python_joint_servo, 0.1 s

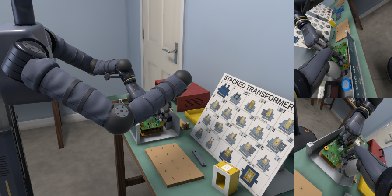R joints 56 27 -50 76 90 -90 -70, 543 -107 906, 0 0 -100, -31 95 0, 20, tips 15 29 124, 25 64 126, 6 64 125, -10 40 66, -21 39 60. L joints 49 32 -63 112 57 -67 2, 449 6 891, 0 0 -100, -40 92 0, 20, tips 14 -30 124, 24 -65 125, 6 -64 125, -10 -41 64, -21 -39 58. Torso joints 707. Base. Camera 245 -1076 1397, 22 90 -37, 97 -24 -2
right.servo_j([0.977, 0.472, -0.876, 1.322, 1.572, -1.567, -1.224])
right.gripper.move(0.020)
right.move_thumb(0.015, 0.029, 0.124)
right.move_index(0.025, 0.064, 0.126)
right.move_middle(0.006, 0.064, 0.125)
right.move_ring(-0.010, 0.040, 0.066)
right.move_little(-0.021, 0.039, 0.060)
left.servo_j([0.850, 0.557, -1.107, 1.963, 1.000, -1.164, 0.032])
left.gripper.move(0.020)
left.move_thumb(0.014, -0.030, 0.124)
left.move_index(0.024, -0.065, 0.125)
left.move_middle(0.006, -0.064, 0.125)
left.move_ring(-0.010, -0.041, 0.064)
left.move_little(-0.021, -0.039, 0.058)
torso.move(0.707)
base.move(0.000, 0.000, 0.000)

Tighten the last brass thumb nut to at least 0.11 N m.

right.servo_j([0.978, 0.469, -0.877, 1.319, 1.572, -1.568, -1.225])
right.move_index(0.024, 0.065, 0.126)
right.move_middle(0.006, 0.065, 0.125)
right.move_little(-0.021, 0.039, 0.059)
left.move_index(0.023, -0.064, 0.126)
left.move_ring(-0.010, -0.041, 0.065)
